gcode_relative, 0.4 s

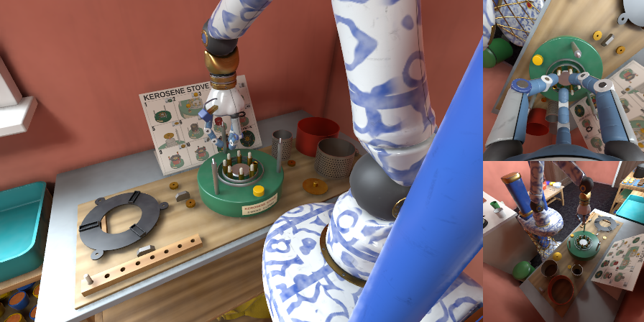R 421 114 1021, 1 0 -100, 99 14 0, 20, tips 0 -18 146, 16 9 146, -16 9 146. Base. Camera -107 336 1366, 73 -36 -58, -46 -89 -3

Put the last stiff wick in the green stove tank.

G91 G1 X-18.1 Y92.1 Z-23.2 A0.4 B0.1 C10.2 S20.3
